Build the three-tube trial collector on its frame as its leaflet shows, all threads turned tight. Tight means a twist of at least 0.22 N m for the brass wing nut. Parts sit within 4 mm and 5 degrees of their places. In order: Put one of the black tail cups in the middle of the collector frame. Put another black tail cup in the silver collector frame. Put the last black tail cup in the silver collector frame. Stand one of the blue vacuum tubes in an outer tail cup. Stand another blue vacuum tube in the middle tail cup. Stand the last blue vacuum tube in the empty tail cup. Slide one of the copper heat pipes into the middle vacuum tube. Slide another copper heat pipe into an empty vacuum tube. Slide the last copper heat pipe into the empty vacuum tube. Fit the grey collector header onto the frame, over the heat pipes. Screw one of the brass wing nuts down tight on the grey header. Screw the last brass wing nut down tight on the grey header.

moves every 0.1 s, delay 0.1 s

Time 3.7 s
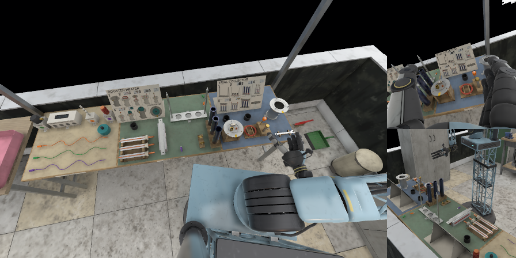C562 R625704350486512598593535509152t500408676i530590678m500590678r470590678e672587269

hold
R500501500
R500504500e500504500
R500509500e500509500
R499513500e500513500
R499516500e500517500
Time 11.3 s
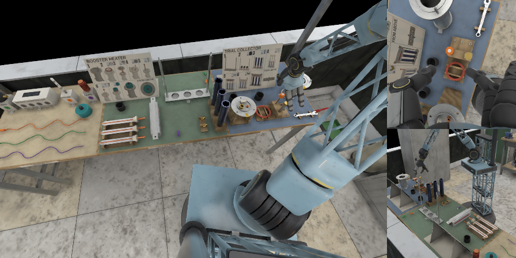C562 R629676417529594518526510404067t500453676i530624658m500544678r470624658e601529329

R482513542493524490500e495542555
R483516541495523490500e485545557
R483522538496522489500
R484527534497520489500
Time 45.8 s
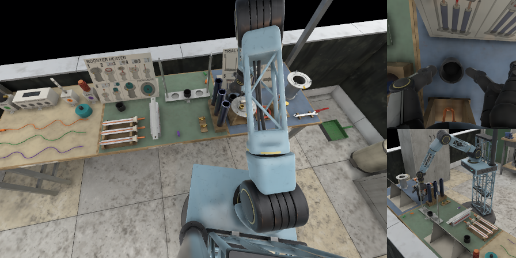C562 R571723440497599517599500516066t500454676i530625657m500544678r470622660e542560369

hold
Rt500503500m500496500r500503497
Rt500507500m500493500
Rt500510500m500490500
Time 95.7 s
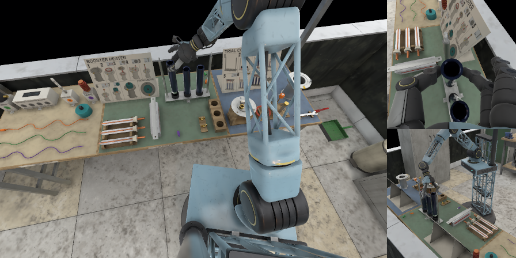C562 R468661447429570509512499599041t500467675i530597676m500531678r470594676e535540353

R501515501
R501516500
R501519499
R500520500
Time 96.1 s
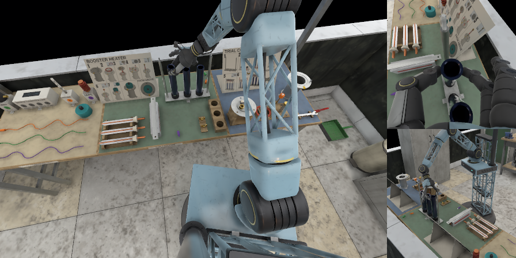C562 R468669447428569509512499599041t500467675i530597676m500531678r470594676e536544357

R501518500
R501511500
hold
R500502499
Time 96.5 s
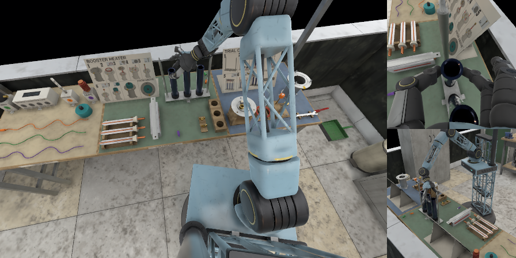C562 R468673447428569509512499599041t500467675i530597676m500531678r470594676e537547359

hold
Rt500510498m500482495
Rt500503500m500494499
Rt500499500m500501500
hold
Rt500499500
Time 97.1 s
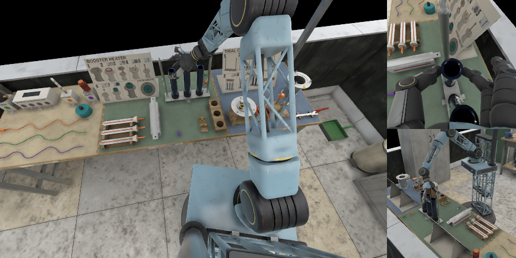C562 R468674447428569509512499599044t500466676i530597676m500533678r470594676e537546359

Rm500501500
Rt500497500m500502500
Rm500503500
Rt500497500
Ri500512494r500513494
Ri500517490r500520489
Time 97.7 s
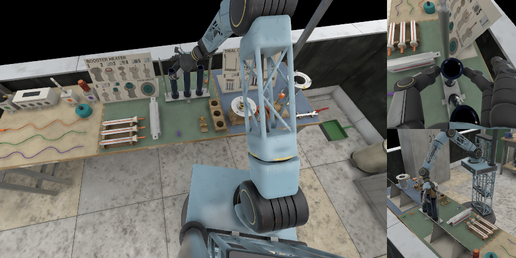C562 R468674447428569509512499599050t500462676i530599675m500536678r470596676e536547359

Rt500499500i500516490r500517490
Rr500516489
Ri500515488r500513491
hold
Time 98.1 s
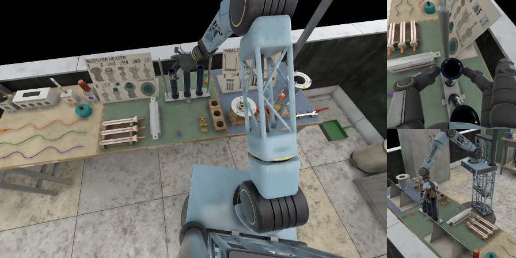C562 R468674447428569509512499599051t500462676i530612668m500536678r470618662e536547359

R501498500t500498500m500502500r500506495
R505488499t500497500i500505496m500503500r500503497
R510478498t500502500i500502498m500498500e500486488
R511473496501499498500t500506500m500494500e498482485
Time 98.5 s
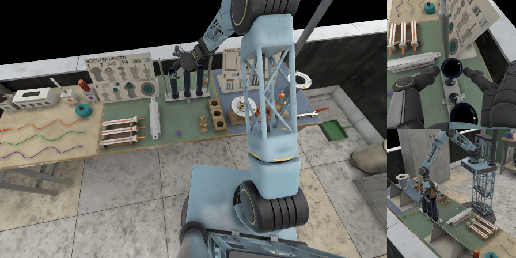C562 R470669447428569509512499599054t500460676i530624658m500538678r470624657e537543357

R509475493502496495500t500510500m500490500
R512474483505491490500t500511500m500489500
R518475469508487485500t500505499i500499501m500493498r500498502
R522482454510483483500t500500501i500500499m500499500r500501500
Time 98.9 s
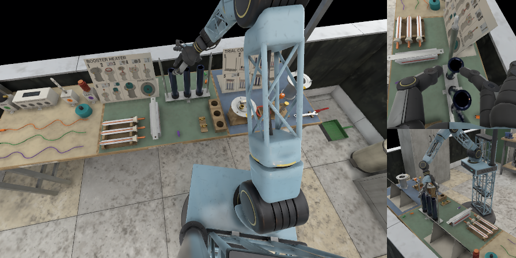C562 R475659439437577507500491600033t500470676i530625657m500527678r470624657e535533346

R523493445511479483500t500501500i500500499m500499500
R518507443512476484500t500503500i500500499m500497500r500499500
R509516444513473486500t500511497i500497503m500485496r500496504e493481470
R495521452512470489500t500502500i500501500m500499501r500501499e490490481
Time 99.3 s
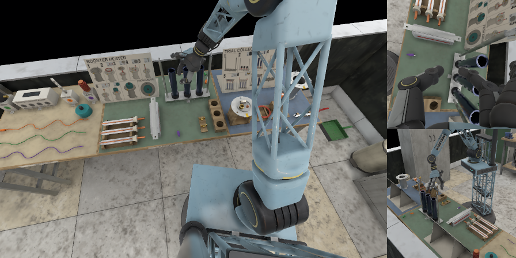C562 R483660416453588505465477591027t500473675i530624657m500523677r470621660e533521331

R484521462511468490500t500504499i500501500m500496499r500503497
R478521470511468492500t500498501m500506502
R476519474511468494500t500498501m500504501
R477518478511467495500r500501499
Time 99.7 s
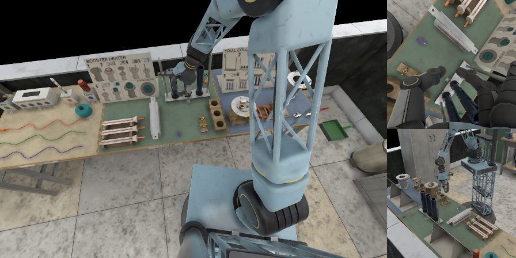C562 R475669402463593501426470560024t500475675i530625657m500523677r470624657e530520328

R477517481510467496500
R476517481510468497500
R476516481511468499500
R477515481511468500500e494506508
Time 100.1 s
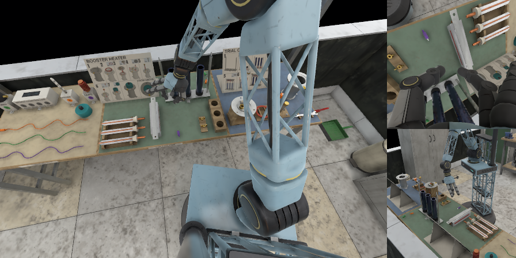C562 R465676394467594499406468514027t500473676i530625657m500524678r470624657e527523331

R477516482511468501500
R475516482512468502500
R476516482513469503500
R476517482514469504500
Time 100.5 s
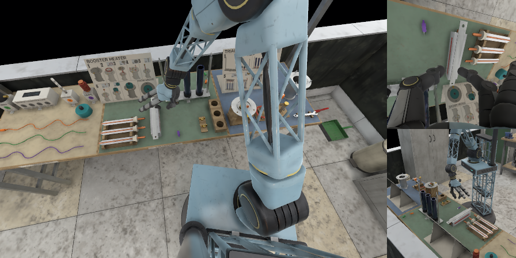C562 R455683387466594500412468464027t500473676i530625657m500524678r470624657e526526336

R474518481515470505500
R473519480516471506500
R472520478517471507500
R470521478518472508500
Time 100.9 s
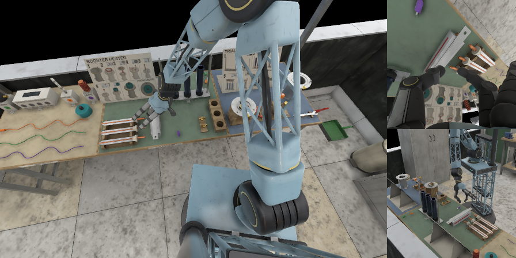C562 R443692379458591505440477423028t500473676i530625657m500524678r470624657e528533345

R469522477518472509500
R468523476517472510500
R468525477515471509500
R469526479511471508500
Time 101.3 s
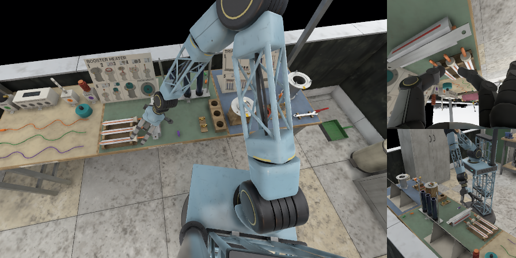C562 R429701369445584506479494402028t500473676i530625657m500524678r470624657e529547358

R472526481507473506500
R480523487503479504500
R487518491501485503500
R494510496500492501500
